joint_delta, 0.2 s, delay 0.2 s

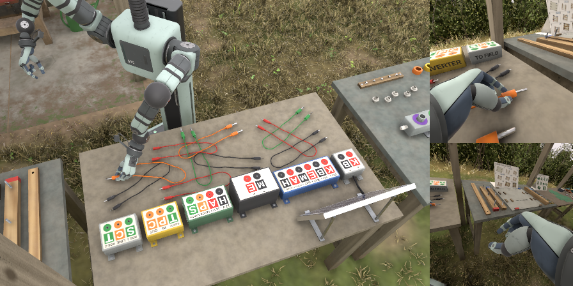R joints 157 16 -73 126 -72 -21 -20, 351 -370 253, 6 54 -84, 99 -11 0, 14, tips 12 21 105, 13 58 105, 5 36 63, -9 34 56. L joints 108 11 25 112 21 57 50, 540 107 24, 45 -54 -71, -77 -64 0, 3, tips 13 -28 104, 14 -50 105, 6 -37 57, -9 -34 51. Torso joints 715. Base. Camera 993 780 1238, -53 -25 -81, -43 90 0

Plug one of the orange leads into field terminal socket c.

R500500500500500500500501t500500500i500500500m500500501r500501500 L512505507510512496505497t502483494i503516494m500499496r500499496 B500500500
